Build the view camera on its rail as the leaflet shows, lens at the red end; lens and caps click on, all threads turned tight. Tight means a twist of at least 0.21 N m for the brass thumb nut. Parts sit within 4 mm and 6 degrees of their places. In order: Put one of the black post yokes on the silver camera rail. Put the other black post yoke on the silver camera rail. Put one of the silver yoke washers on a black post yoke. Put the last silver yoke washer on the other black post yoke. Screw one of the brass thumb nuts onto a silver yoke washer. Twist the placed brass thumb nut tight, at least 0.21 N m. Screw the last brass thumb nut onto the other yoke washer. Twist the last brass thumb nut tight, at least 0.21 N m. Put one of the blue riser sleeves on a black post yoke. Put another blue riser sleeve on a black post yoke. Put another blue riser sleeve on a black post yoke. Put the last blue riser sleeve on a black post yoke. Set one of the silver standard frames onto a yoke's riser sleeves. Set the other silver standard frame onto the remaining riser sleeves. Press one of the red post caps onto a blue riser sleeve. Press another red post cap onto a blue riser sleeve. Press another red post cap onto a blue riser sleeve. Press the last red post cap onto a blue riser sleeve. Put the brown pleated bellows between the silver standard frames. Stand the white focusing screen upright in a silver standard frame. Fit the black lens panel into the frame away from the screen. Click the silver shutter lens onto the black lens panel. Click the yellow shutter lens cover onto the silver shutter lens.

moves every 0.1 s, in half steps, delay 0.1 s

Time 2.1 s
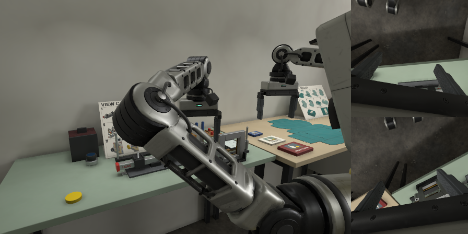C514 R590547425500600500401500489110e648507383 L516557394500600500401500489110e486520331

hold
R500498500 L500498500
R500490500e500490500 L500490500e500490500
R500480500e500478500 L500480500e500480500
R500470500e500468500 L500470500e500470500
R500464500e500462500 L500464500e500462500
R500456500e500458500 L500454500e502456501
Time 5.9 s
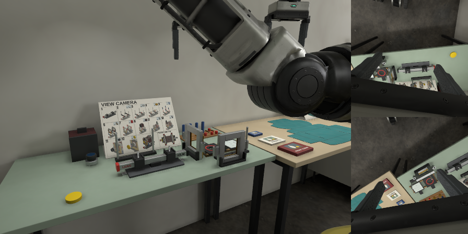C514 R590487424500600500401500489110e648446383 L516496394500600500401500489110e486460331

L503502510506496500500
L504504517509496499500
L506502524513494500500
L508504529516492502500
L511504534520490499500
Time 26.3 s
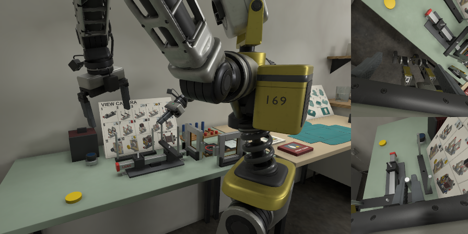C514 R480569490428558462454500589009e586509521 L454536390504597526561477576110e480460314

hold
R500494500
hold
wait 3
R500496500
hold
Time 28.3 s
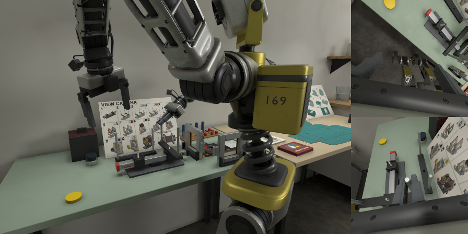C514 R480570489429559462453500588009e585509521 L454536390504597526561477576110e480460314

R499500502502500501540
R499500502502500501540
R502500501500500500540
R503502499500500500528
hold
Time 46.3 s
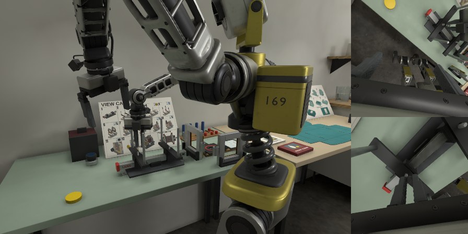C514 R461587454501600500600499490014e521506488 L453536390504597526561478576110e481460314

R493516502
R499504502500500500500
hold
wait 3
R501500503
hold
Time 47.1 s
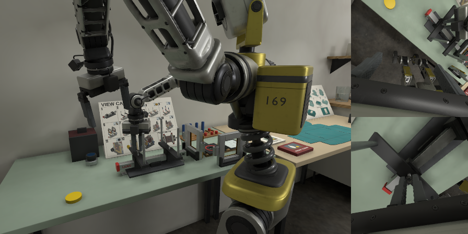C514 R460590454500600500600500491014e519509485 L454536390504597526561477576110e481460314

R499500502
hold
hold
hold
R499504497
R499508497
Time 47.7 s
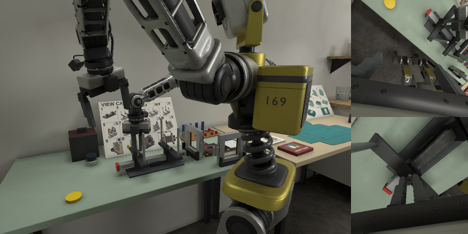C514 R460590454500600500600500491014e520509485 L454536390504597526561477576110e481460314

R500512500
R500508500
hold
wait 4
R501500498
hold
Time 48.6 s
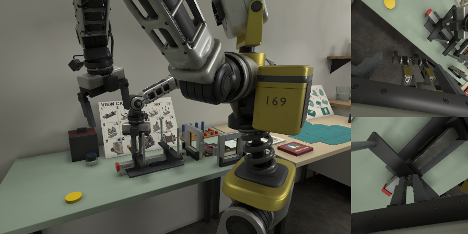C514 R459592454500600500600500491014e519510485 L454536390504597526561477576110e481460314

hold
hold
R500512500
R500522500
R500516500
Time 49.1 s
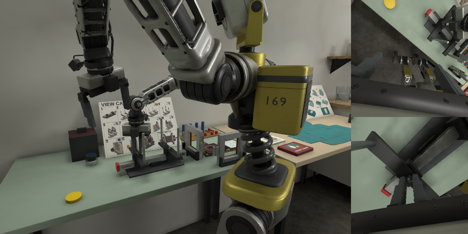C514 R460593454500600500600500491014e519511485 L454536390504597526561477576110e481460314

R500504500
R500500500
hold
R500500500500500500512
hold
hold
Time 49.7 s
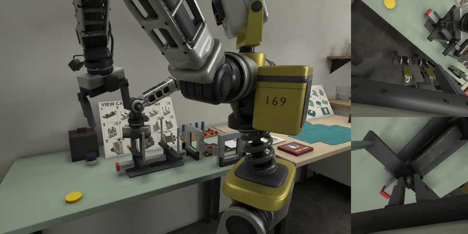C514 R460595454500600500600500492026e519512484 L454536390504597526561477576110e481460314

hold
R500496500
R500474500
R503450503
R518442513
R539446527
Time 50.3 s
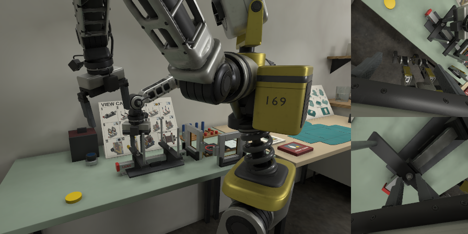C514 R460589454500600500600500492026e520509486 L454536390504597526561477576110e481460314

R562450547500502500500
R580456564501504498500
R591462577499506497500
R593468582
R592474586501504498500e596470562
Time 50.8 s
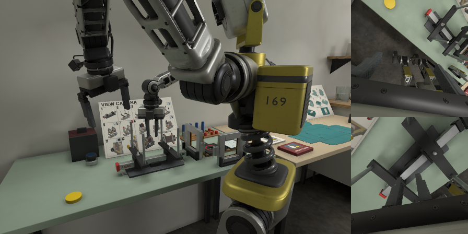C514 R477576468500600500599500489026e535497503 L454536390504597526561477576110e480460314

R588480591501504498500e602474553
R584484594501504498500
R584488596501504498500
R583490597501506498500
R578492600
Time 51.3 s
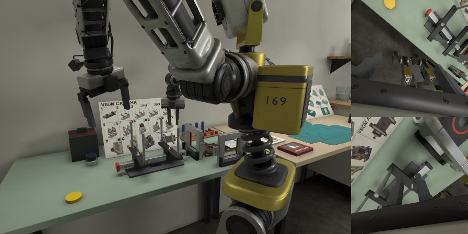C514 R501571492500600500599500485026e564492517 L454536390504597526561477576110e480460314

R575498603500504500500
R572502604500504500500
R569508605501504498500e579514500
R569512605501504498500e563514496
R564516607500504500500e555518495
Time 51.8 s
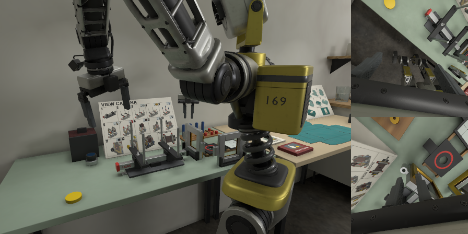C514 R521570519500600500598500481026e590496520 L454536390504597526561477576110e480460314

R562522607500504500500
R561530606e529530498
R556538607503504499500
R552546605
R548554599502502501500
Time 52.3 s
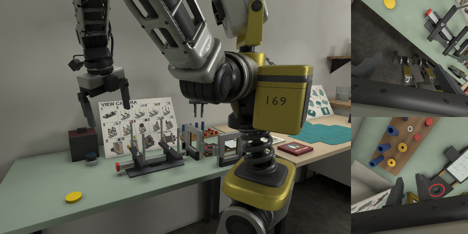C514 R538577548500600499598500478026e601503519 L454536390504597526561477576110e480460314

R541562584
R530570567502502501500
R515574540
R503572514
R497544501
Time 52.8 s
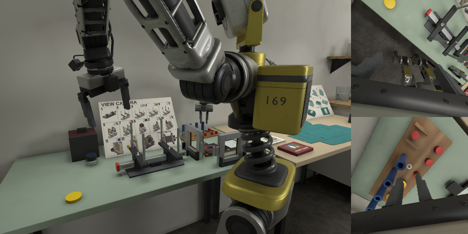C514 R548595568500600500597500476026e594510521 L454536390504597526561477576110e480460314

R496516500
hold
R498500499
R501504498500500500496
R501528498
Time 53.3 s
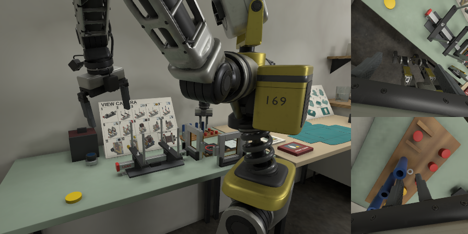C514 R548600569500600500597500476026e591513521 L454536390504597526561477576110e480460314

R500552500
R500554500
R500540500
R500520500
hold
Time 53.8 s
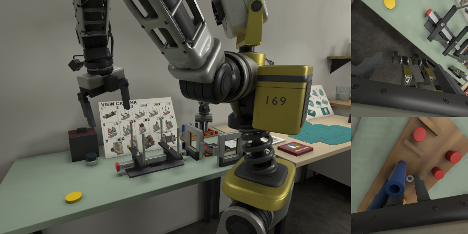C514 R548611568500600500597500476022e587518521 L454536390504597526561477576110e480460314

hold
R500500500500500500496
hold
R500500500500500500496
hold
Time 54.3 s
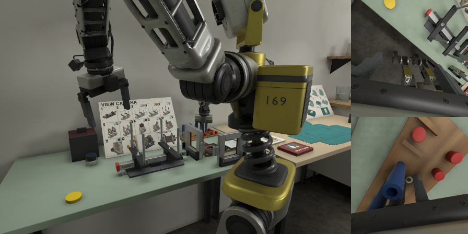C514 R548611568500600500597500476015e587519521 L454536390504597526561477576110e480460314

R500500500500500500496
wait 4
R500496500
R500472500
R500446500
R500418500e529456502
R501406498e532450501
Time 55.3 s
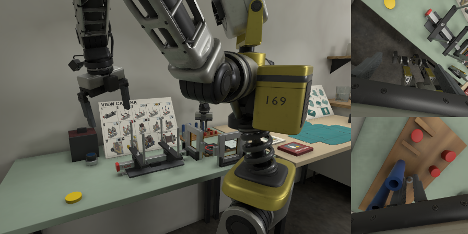C514 R548606568500600500597500476015e590515521 L454536390504597526561477576110e480460314

R496416488500498500500
R488434474498494499500
R472446449498484499500
R460450425500476500500
R451454409500468500500
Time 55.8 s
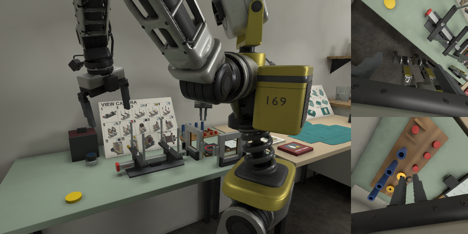C514 R545585563500600500598500482015e598505520 L454536391504597526561477576110e480460314

R447458401498462499500
R445464396498458499500
R445468396499456502500
R443472395499454502500e471480504
R444476393498452499500e457476505
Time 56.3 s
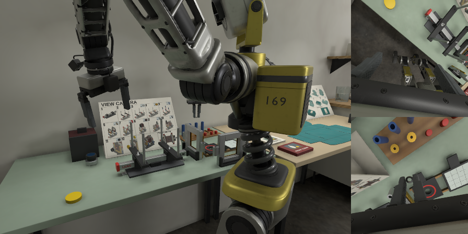C514 R531574536499600501598501517015e600502519 L454536390504597526561477576110e481460314

R443482395498450499500e447482506
R441488395500448500500e437484504
R442496393500448500500e425484502
R441502395498450499500e420484498
R441512396497450501500
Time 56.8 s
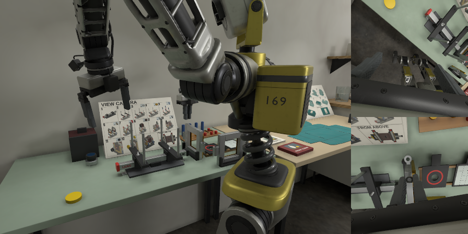C514 R515570507500600501580500561015e584496521 L454536390504597526561478576110e480460314

R441520396499450502500
R442530399500454500500
R443544406500460500500
R450556417500466500500
R459564433499474502500
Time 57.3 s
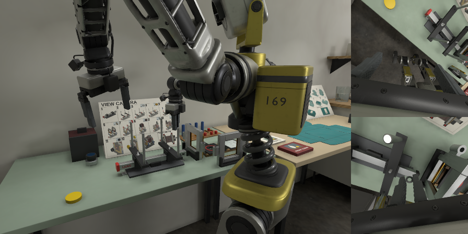C514 R500577480500600500546499589015e557498516 L454536390504597526561478576110e481460314

R475560459499484502500e449528477
R489548483
R497526497500498500500
hold
hold
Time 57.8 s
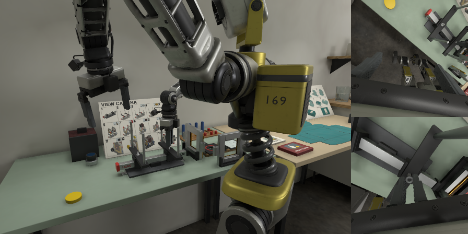C514 R494590470500600500533500594015e545505511 L454536390504597526561478576110e480460314

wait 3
R499500502
hold
R499500502
hold
hold
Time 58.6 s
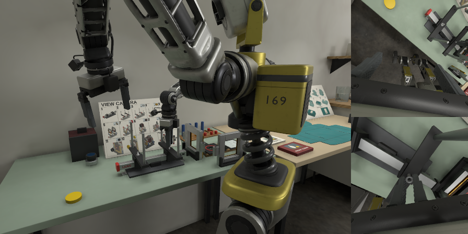C514 R493590470500600500533500594015e545505511 L454536390504597526561477576110e480460314

R501502498
R499504497
R499508497
R500510500
R502508501
hold
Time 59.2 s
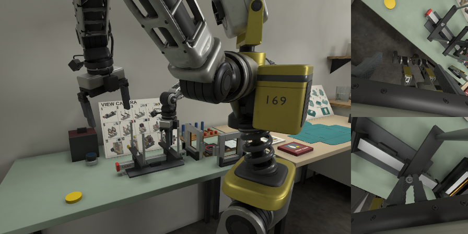C514 R493591470500600500533500594015e544506510 L454536390504597526561477576110e480460314

hold
hold
hold
R500512500
R500522500
R500516500
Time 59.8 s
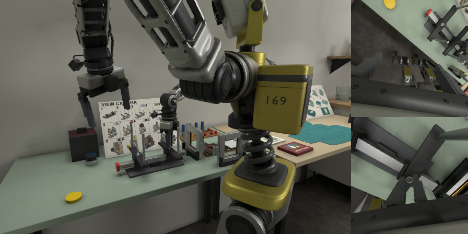C514 R493593470500600500533500594015e544506510 L454536390504597526561477576110e480460314

hold
R500500500
hold
R500500500500500500511
hold
hold
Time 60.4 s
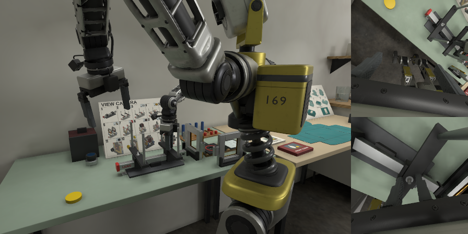C514 R493595470500600500533500594026e544508510 L454536390504597526561477576110e480460314

hold
R500496500
R499476502
R500452506
R505444527
R510446553
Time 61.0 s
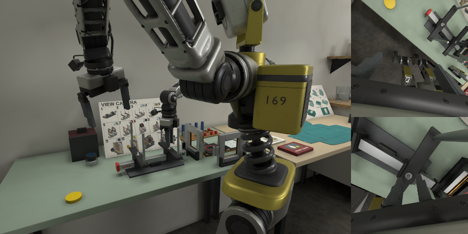C514 R493588471500600500533500594026e545505511 L454536390504597526561477576110e480460314

R516452583499498502500
R523458603499496502500
R527468615500494500500
R531474616500494500500e576488520
R535478618500494500500
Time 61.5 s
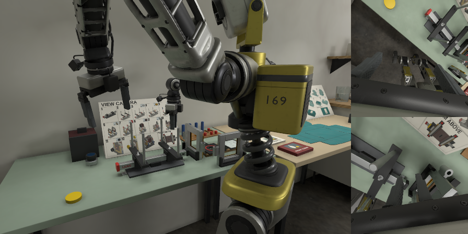C514 R499577497499600500530500595026e563499518 L454536390504597526561477576110e480460314

R537482617502492501500
R542486616500492500500
R544488615501490498500
R547492614501490498500
R548494610501490498500e532504501
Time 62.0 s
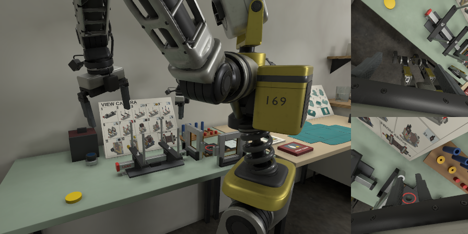C514 R510572528499600500523501597026e580500521 L454536390504597526561477576110e480460314

R549500604501490498500e519502501
R540508592503490499500
R527524564503492499500
R516540536
R507568515
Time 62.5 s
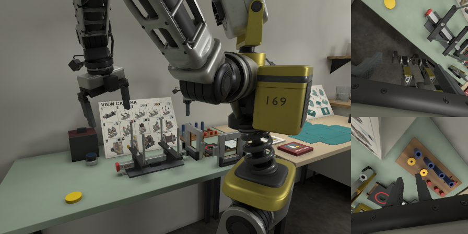C514 R521575551500600500515500599026e584502521 L454536390504597526561477576110e481460314

R500594504
R498600499
R498588499
R500552500
R500518500
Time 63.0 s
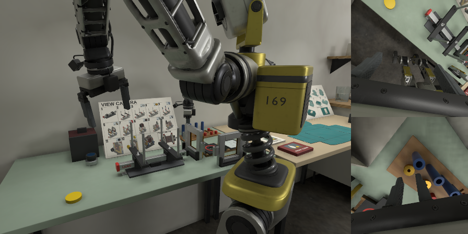C514 R521598552500600500515500599026e579512521 L454536390504597526561477576110e481460314

hold
hold
R500498500500500500516
hold
hold
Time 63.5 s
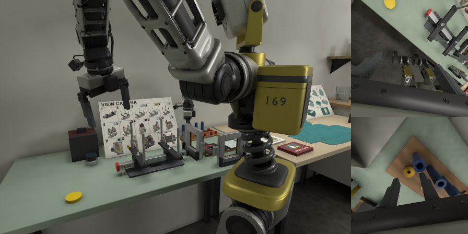C514 R521599552500600500515500599042e579513521 L454536390504597526561477576110e481460314

hold
R500506500
R498528499
R496550499
R498552499
R500540500
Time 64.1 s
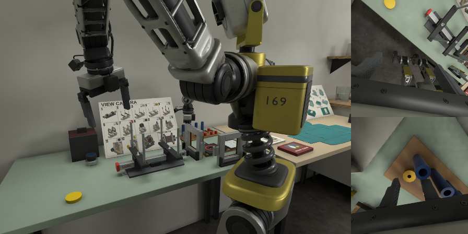C514 R521606552500600500515500599042e577516521 L454536390504597526561477576110e481460314

R500520500
R500506500
hold
hold
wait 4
R500500500500500500460
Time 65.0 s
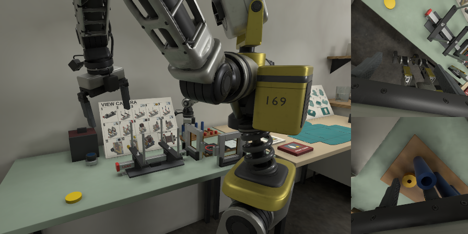C514 R521610552500600500515500599042e575518520 L454536390504597526561477576110e481460314

R500500500500500500460
R500500500500500500472
hold
R500484500
R500458500
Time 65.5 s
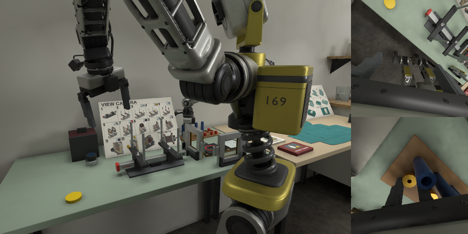C514 R521610552500600500515500599027e575518520 L454536390504597526561477576110e480460314

R500424500e521452506
R500394500e530444505
R500380500e533448502
R500382500e528454500
R495398492498492499500e518460498
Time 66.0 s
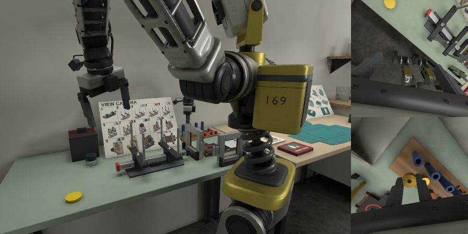C514 R521588552500600501515499599027e582507521 L454536390504597526561477576110e480460314

R487422478498480499500e510470497
R475440454500462500500e501476498
R457448426500442500500e488478498
R445452407500428500500e474474496
R441458396498422499500
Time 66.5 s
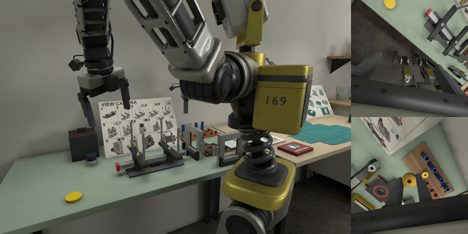C514 R516567542500600500487500599027e584499521 L454536391504597526561477576110e480460314

R439466394498420499500
R438470393498422499500
R436476393497424501500
R435480390499422502500
R435488390500422500500e423488477
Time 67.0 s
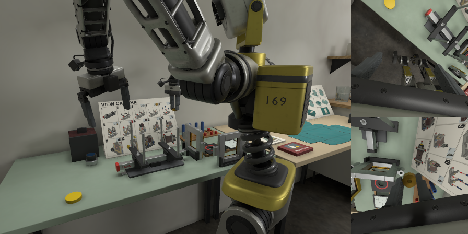C514 R499558514500600499424500565027e570494519 L454536390504597526561478576110e480460314

R434494392500422500500e417490471
R433502394499422502500e416500466
R433512394499422502500e413506459
R434524396499422502500e411514452
R435536401500422500500e415526447
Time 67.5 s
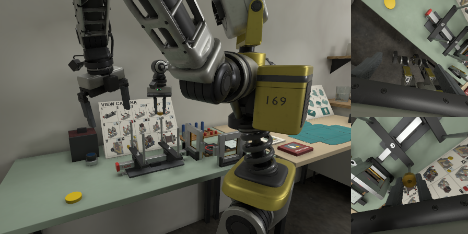C514 R481557485500600500400500497027e547493510 L454536390504597526561478576110e480460314

R435552407500422500500e416534439
R439566413499424502500
R445580424499430502500
R455590438501440503500
R469588458501456503500
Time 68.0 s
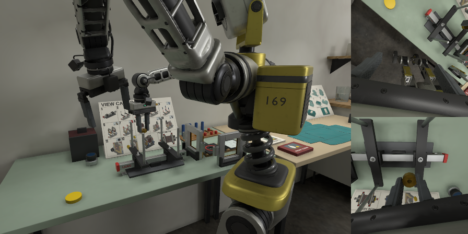C514 R464573460501600499427500432027e526503494 L454536390504597526561478576110e481460314

R484570481501476503500
R493544495
R497520501
R499504502500500500500
hold
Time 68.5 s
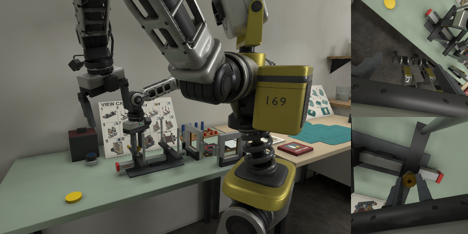C514 R459588454499600500443500418027e521513487 L454536390504597526561478576110e481460314

hold
hold
R502502501
R504504501499500497500
R502510501
R500512500
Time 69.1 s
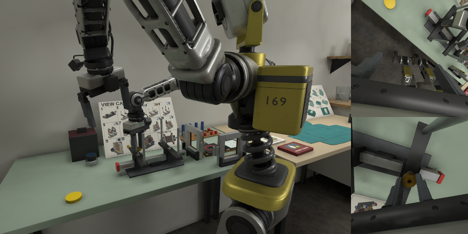C514 R460589454500600500443500418027e521513487 L454536390504597526561477576110e481460314

R500514500
R500514500
hold
hold
R502502501
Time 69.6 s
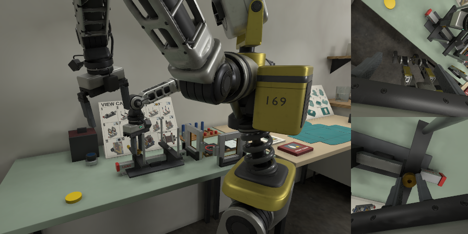C514 R459592454500600499443500418027e520515486 L454536390504597526561477576110e481460314

hold
R502502501500508500500
R502502501500550500500
R502502501500594500500
R502502501500616500500
R502502501500620500500
